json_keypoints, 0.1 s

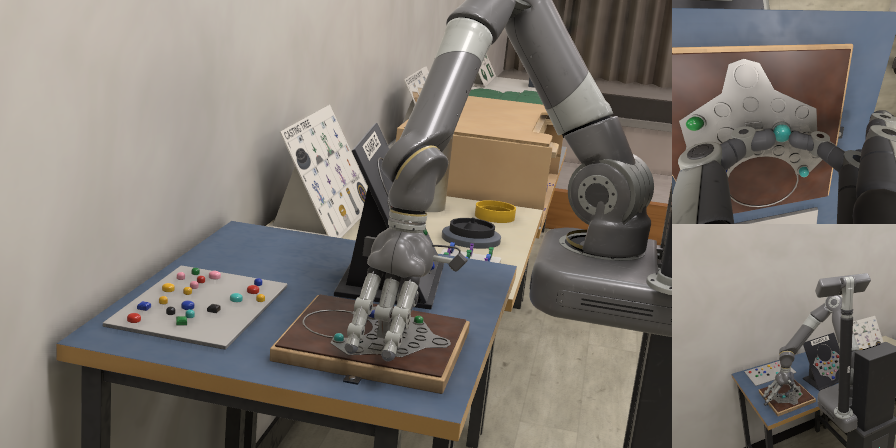R 364 273 883, 1 14 -99, 9 99 14, 15, tips 0 -22 158, 30 115 165, 0 16 160, -30 111 168. Camera 74 1777 1525, 24 -93 -29, -96 -28 8
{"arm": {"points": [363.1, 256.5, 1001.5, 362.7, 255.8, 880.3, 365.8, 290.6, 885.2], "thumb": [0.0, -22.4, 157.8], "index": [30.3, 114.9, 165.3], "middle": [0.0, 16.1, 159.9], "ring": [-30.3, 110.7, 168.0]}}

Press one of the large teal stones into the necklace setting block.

{"arm": {"points": [364.1, 256.4, 997.4, 364.4, 263.2, 877.2, 366.1, 283.1, 880.0], "thumb": [0.0, -11.4, 151.8], "index": [30.3, 112.9, 166.3], "middle": [0.0, -1.9, 148.9], "ring": [-30.3, 106.7, 170.0]}}
